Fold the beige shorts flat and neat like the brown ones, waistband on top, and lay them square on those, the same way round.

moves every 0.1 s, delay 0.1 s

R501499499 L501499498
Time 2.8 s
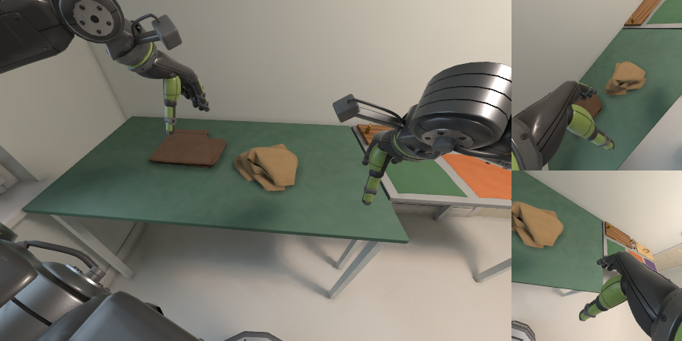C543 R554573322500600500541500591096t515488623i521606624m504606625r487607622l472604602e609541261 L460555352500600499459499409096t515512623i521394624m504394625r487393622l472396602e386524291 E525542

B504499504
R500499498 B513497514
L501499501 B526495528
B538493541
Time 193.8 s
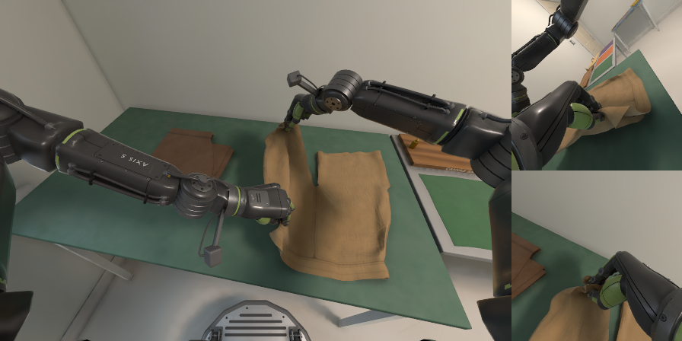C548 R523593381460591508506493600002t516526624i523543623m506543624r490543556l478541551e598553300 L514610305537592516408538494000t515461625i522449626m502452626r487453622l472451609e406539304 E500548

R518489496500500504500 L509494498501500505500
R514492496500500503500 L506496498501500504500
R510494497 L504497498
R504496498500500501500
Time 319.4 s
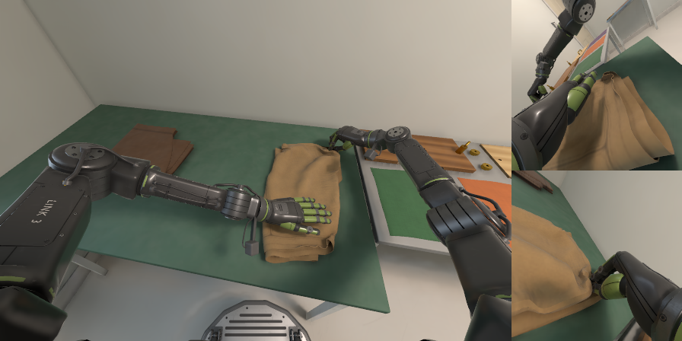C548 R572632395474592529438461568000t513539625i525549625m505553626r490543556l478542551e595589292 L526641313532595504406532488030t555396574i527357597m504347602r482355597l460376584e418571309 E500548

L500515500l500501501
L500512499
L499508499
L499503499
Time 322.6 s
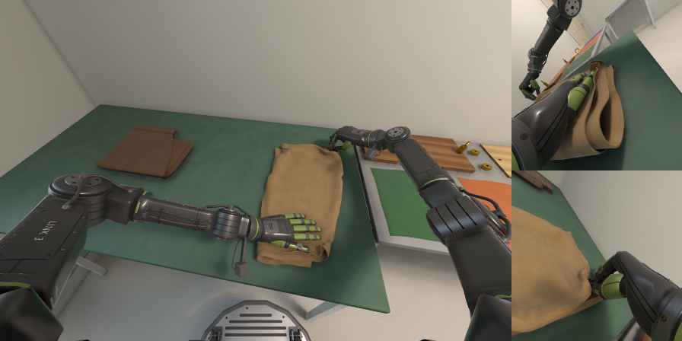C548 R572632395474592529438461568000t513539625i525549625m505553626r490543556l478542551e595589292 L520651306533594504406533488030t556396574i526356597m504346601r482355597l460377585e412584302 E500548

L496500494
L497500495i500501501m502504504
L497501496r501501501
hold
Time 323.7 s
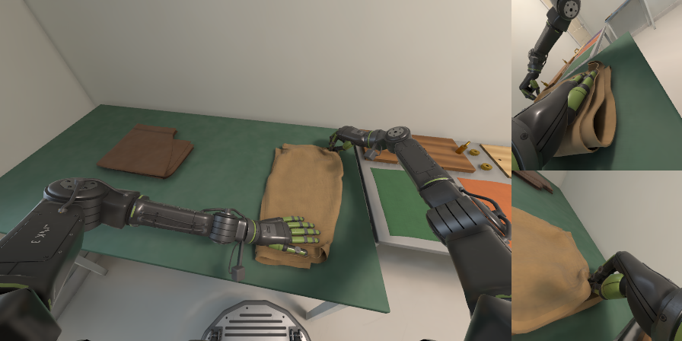C548 R572632395474592529438461568000t513539625i525549625m505553626r490543556l478542551e595589292 L519651304533594504406533488030t556396574i527356597m504346601r482355597l460377585e409585301 E500548

hold
hold
Rt506534484m500484491 Lm502505506
Rt505522490i497495497m501493494r500499502l500500501
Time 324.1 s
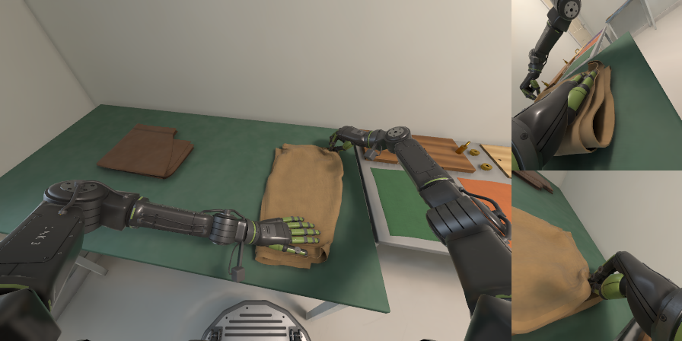C548 R572632395474592529438461568000t513539625i525549625m505553626r490543556l478542551e595589292 L519651304534594505407534488030t556396574i527356596m504346601r482355597l460377585e409586300 E500548

Rt503498498i500512501m501510499r500499504l501498505 L498503499t500501500i500502502
Rt502481500i500523501m500521500r500497507 Lm502506506
Rt501476500i500522499m500521500r500498507l500498506 L499504498r500502502
Rt500481500i499516499
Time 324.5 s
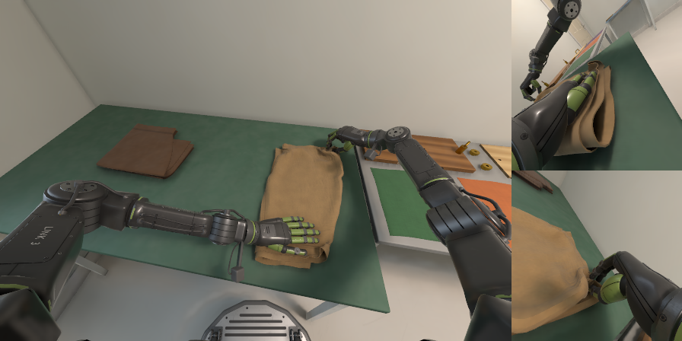C548 R572632395474592529438461568022t515530624i525566626m506568626r490540562l479539556e595589292 L519651304534594505407534488031t555396574i527357596m504346601r483355597l460377585e409586300 E500548

Rt500493500i499506499m500504500l500500502 Lt499500500
Rr500500502l501500501 Lt499499500
Rr500500501 Lt499499500m502506506
L498504499
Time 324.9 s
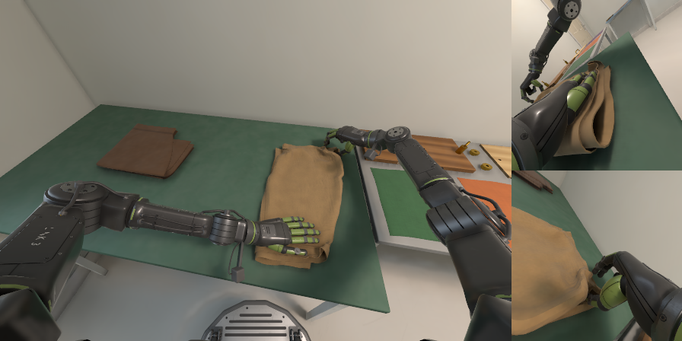C548 R572632395474592529438461568042t515518624i524575625m506576625r490540566l479539559e595589292 L519651304534594505407534488030t555396574i527357596m504346601r482355597l460377585e409586300 E500548

Lt501500500m502507507
Lr500502503
R499497499
R499493499
R499488499 Li501502503
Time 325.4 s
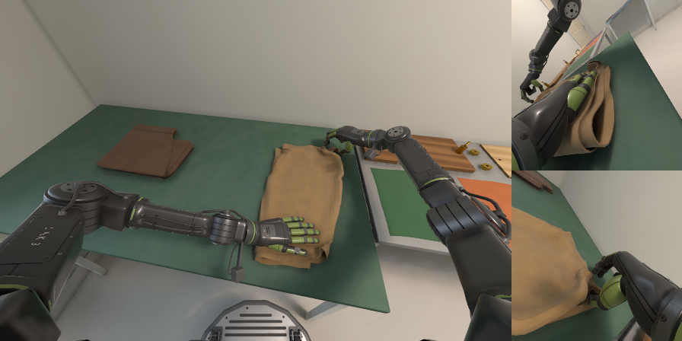C548 R572631395474592529438461568042t515518625i524575625m506576625r490540566l479539559e595589292 L519651304534594505407535488030t555396574i527356596m504346601r482355597l460377585e409586300 E500548

R500483497500501500500 Lt501501501m502507508
R501480494499502500500
R504480486499504500500
R505481477500505499500e530494474
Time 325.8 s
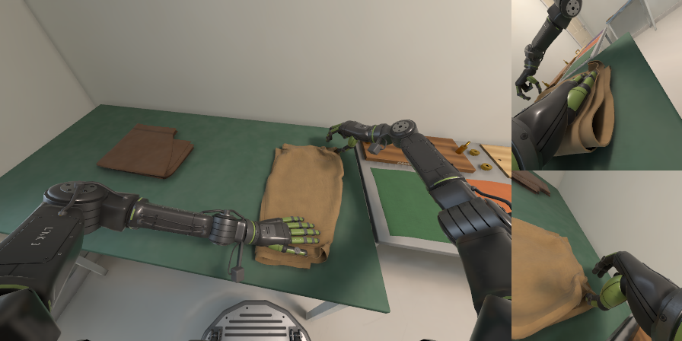C548 R572624393475592529440462570042t515518625i524575625m506576625r490540566l479539559e599587290 L519651304535594505407535488030t556396575i527356597m505346602r482355598l460377585e409586300 E500548

R503485472499505499500e530492471
R499488471499505500500e526492473 Li500502502
R496492472499504500500 Lt501500500
R494494473499504500500
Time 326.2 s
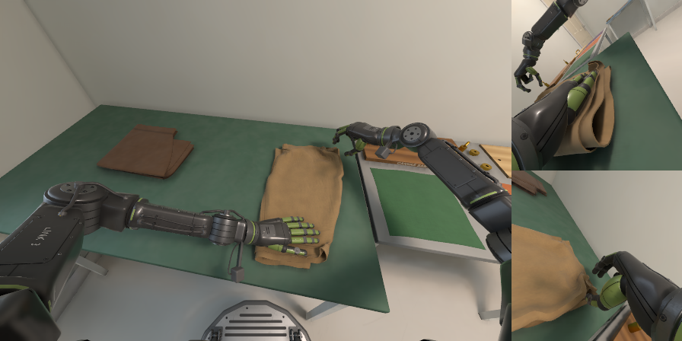C548 R574619382478593530445463575042t515518625i524575625m506576625r490540566l479539559e612584278 L519651304535594505407535488030t556396575i527357597m504346602r482355598l460377585e409586300 E500548

R493495472499504500500 Lm501507508r500502501
R493495471499504499500
R494496472499504499500 Lt501500499
R494497475498504500500 Lm501508507
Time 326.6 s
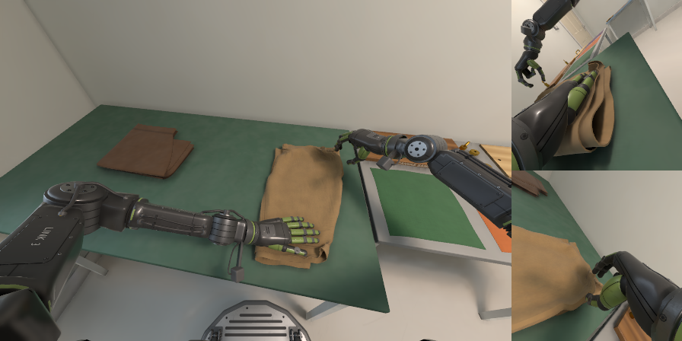C548 R571617370481593530450465579042t515518625i524575625m506576625r490540566l479539559e620580268 L519651304535594505407535488030t556396575i527357597m504346602r482356597l460377585e409586300 E500548

R495498480499503500500 Lt500500499
R497498486 Lm502508507r501501502
R498499492499501500500 Lt500500501
Lt500500501
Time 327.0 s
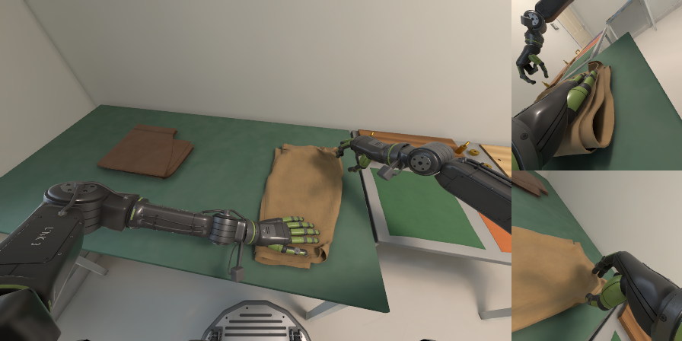C548 R570617362483594530453466581042t515518625i524575625m506576625r490540566l479539559e624576261 L519651304535594505407535488030t556396573i527357597m504347601r483355597l460377585e409586300 E500548

R498499499 Lr500501502
Li500502501
Lt501501500
Lm502507508r500501501
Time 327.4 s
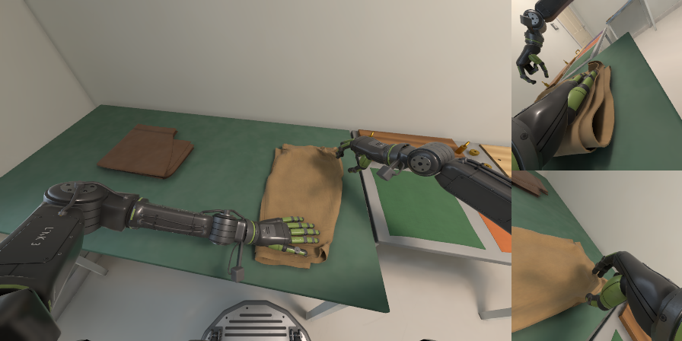C548 R570617362483594529453466582042t515518625i524575625m506576625r490540566l479539559e624576261 L519651304534594505407535488030t556396574i527357597m504347601r483355598l460377585e409586300 E500548

Rt515507500i501511500m500504501r500500501 Lt500500501i500501502r499500500
Rt541528492i502533496m500517503r499500517l500499504 Li500502503r500501500
Rt551548477i503555482m499551495r496527548l496507529 Li500502503
Rt534561461i502548477m498567479r491579545l487540544 Lm502508509r500502501
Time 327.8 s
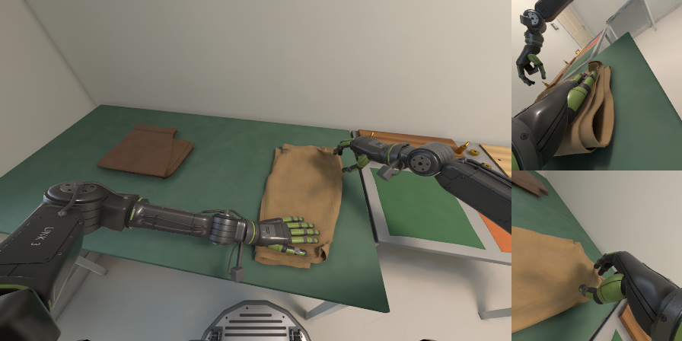C548 R570617362483594529453466582044t546535622i525600624m506589628r490539578l480538563e624576261 L519651304535594505407535488030t556396575i527357597m504346601r482355597l460377585e409586300 E500548

Rt502559456m498552476r494597513l477575524 Lt499500500
Rt486539471i500510491r497573482l484571497 Lr500501502
Rt490517487i500507492m500508492r500530481l497543481
Rt492505498r500510491l501514488
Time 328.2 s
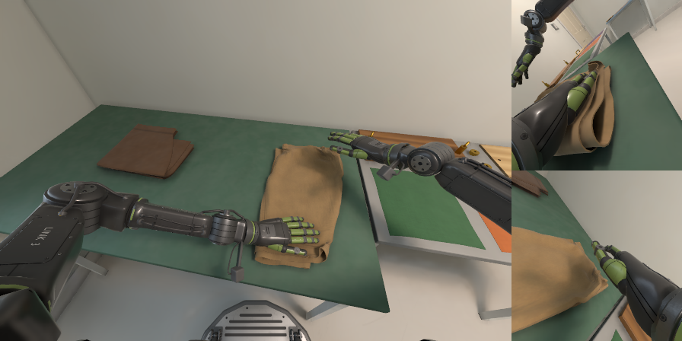C548 R570617362483594529453466582029t561601575i527639602m504651605r483639603l458614594e624576261 L519651304535594505407535488030t555396575i527357597m504346602r483355597l460377585e409586300 E500548

R499499498t495501501r500503496l501505494 Li501501502
R498501495500501500500t496501500 Lt500500499m501508508
R497504490500502500500t499501500r500502497
R496508485500504500500r499503497 Li500500499
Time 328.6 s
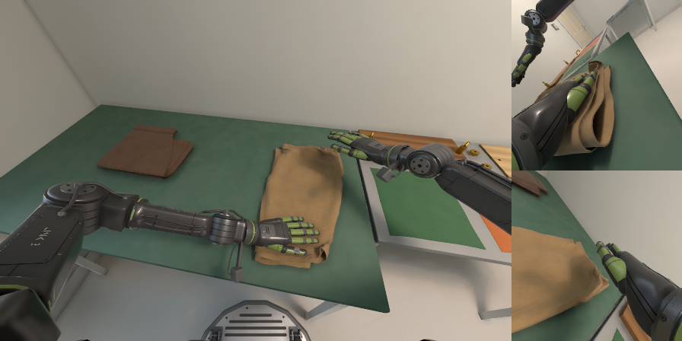C548 R569618361483594529454466582030t555604575i527643596m505653602r483643601l460622585e624576261 L519651304535594505407535488030t555396574i527356597m504347602r483355598l460377585e409586300 E500548

R494512481500505499500
R493515479500506499500
R493516480500507500500r500501498 Lt499500500i500500499
R493518482500507500500r500500499 Lt497499501i500500499m502508507
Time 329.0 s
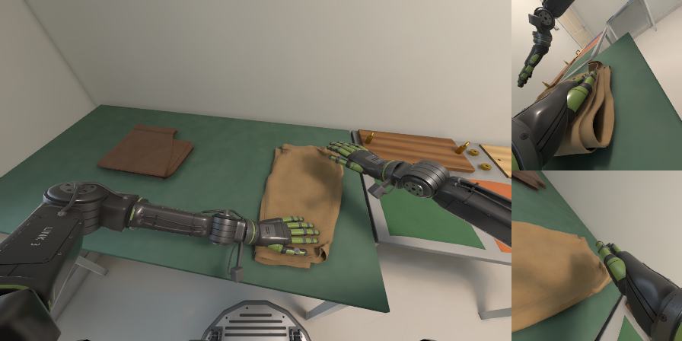C548 R568624353486594531461466586029t556604575i527643596m505653602r482646597l460622585e626576255 L519651304535594505407535488030t555396574i527357598m504347602r482355598l460377585e409586300 E500548

R494519484500506500500r500499500 Li500500498
R495520487499506500500 Li500500498
R496521490499507499500 Lt498500500i500500498
R497521494500506499500e495515497 Lt499500500i501499496r500501500
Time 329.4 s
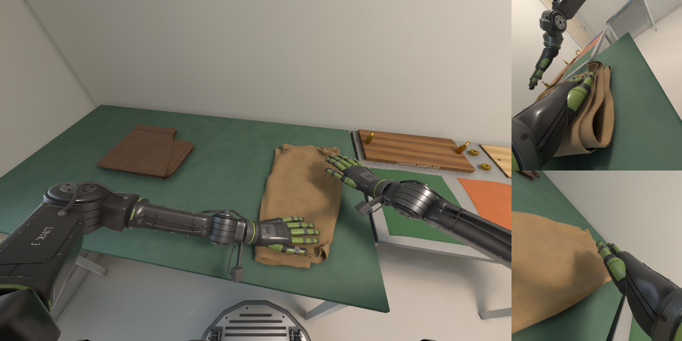C548 R566633347489594531470467590029t556604575i527643596m505653602r482645597l460622585e625581251 L519651304535594505407535488028t552395574i527357598m504347602r482355598l460377585e409586300 E500548

R498521497500505499500 Li501498495
R499521499 Li501498494m502507508
R499519500 L498504499i500500499
R499515499 Li500501503
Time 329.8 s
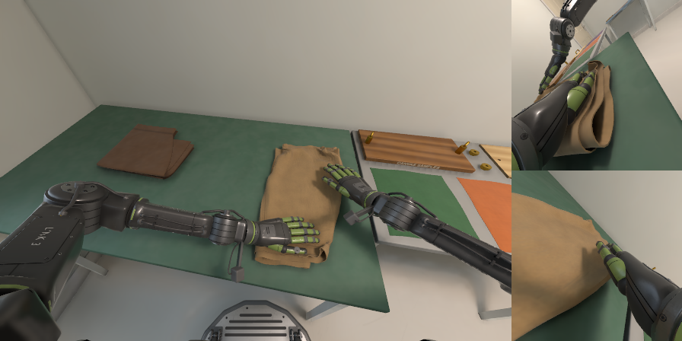C548 R565642346492595532475467591029t556604575i527643596m505653602r482644597l460622585e623587250 L519652304534594505407535488030t551395574i527355592m504346601r482355596l460377585e409586300 E500548

R500510499 Li499502505r500501502
R500505499 Li499502504
L498505499i500501502m502508509
Li500501501r500502502
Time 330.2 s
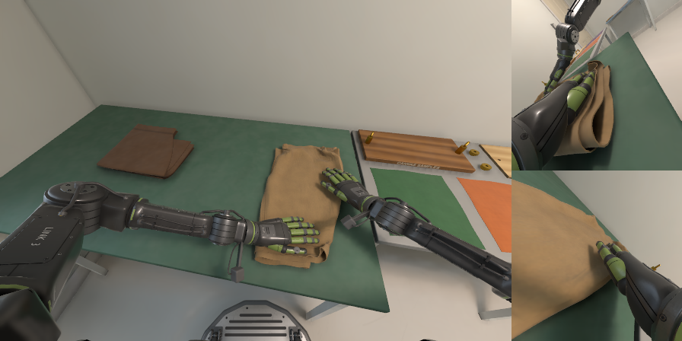C548 R565647346492595531475468591029t556604575i527643596m505653602r482644597l460622585e621591250 L519652304535594505407535488030t551395574i527356596m504346601r482355597l460377585e409586300 E500548

L499504499m502509509
hold
L499505499i499501502r500502502
R499499500
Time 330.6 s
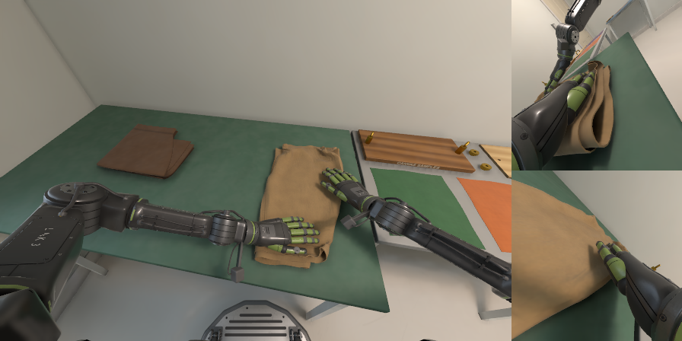C548 R565647346492595531475468591029t556604575i527643596m505653602r482644597l460622585e621591250 L519652304535594505407535488029t551395574i527356596m504346602r482355597l460377585e409587300 E500548

R499499501 L498505499
Li500502502m503509509
Li500502501r500502502
hold
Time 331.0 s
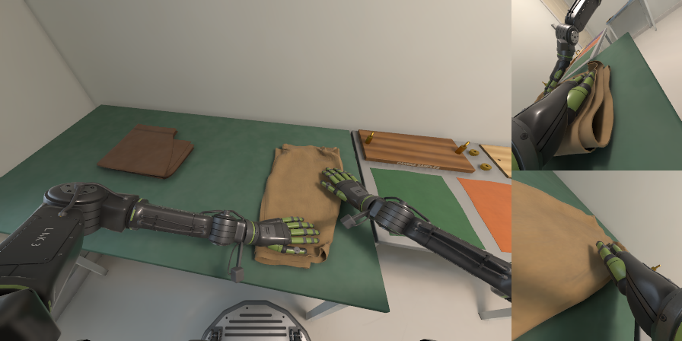C548 R565647346492595531475468591029t556604575i527643596m505653602r482644597l460622585e621591250 L519652304535594505407535488029t551395574i527356597m504347602r482355597l460377585e409587300 E500548

Lm503509509
hold
Lr500501503
R500500499
R500501499 Li500501502
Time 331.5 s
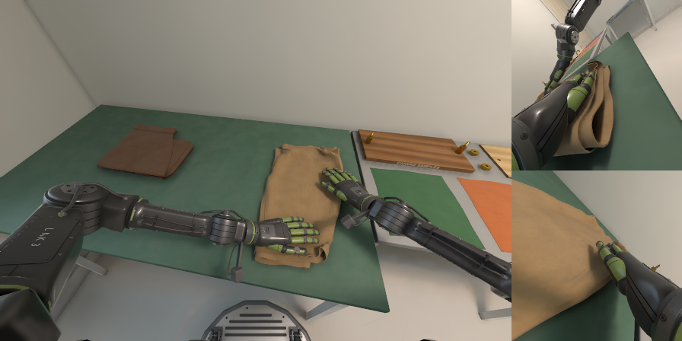C548 R565647346492595531475467591029t556604575i527643596m505653602r482644597l460622585e621591250 L519652304535594505407535488029t551395574i527357596m504347602r482355597l460377585e409587300 E500548

R500501499 Lm503509510
R499501501 Lr500501501
R500501503
R501501505
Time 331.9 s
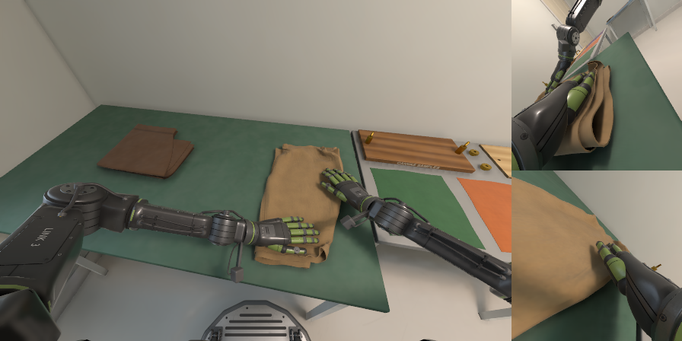C548 R566648346492595532475467591029t556604575i527643596m505653602r482644597l460622585e621591250 L519652304535594505407535488029t551395574i527356596m504346602r482355598l460377585e409587300 E500548

R502501508 Lr500502502
R502500510 Lt500500499i500502502
R502500511
R503501512
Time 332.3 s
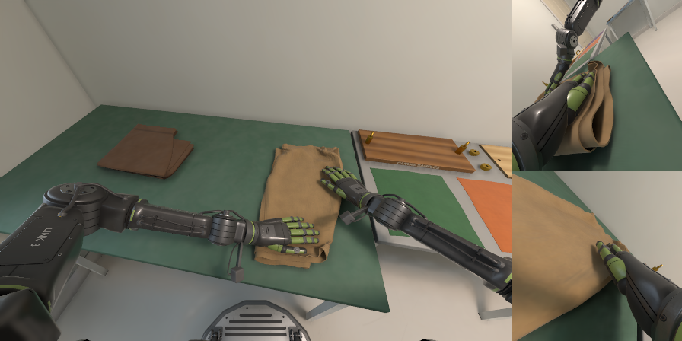C548 R567648350492595531475468591029t556604575i527643596m505653602r482644597l460622585e620592252 L519652304535593505407536488029t551395574i527357597m504346602r482355598l460377585e409587300 E500548

R503501512
R503500512 Lt500500501m502510509
R503501512
R503501512
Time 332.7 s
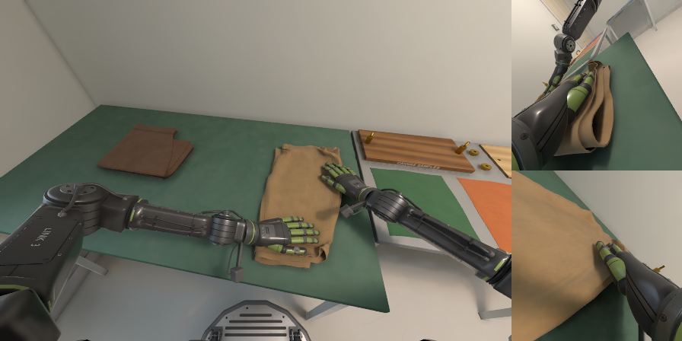C548 R568649356492595531475468591029t556604575i527643596m505653602r482644597l460622585e619593256 L519652304535593505407536488029t551395574i527357597m504347602r482355598l460377585e409587300 E500548

R503501512 L498505499
R502500512 Lr500501501
R502500512
R503501512m499499500 Lt499499500
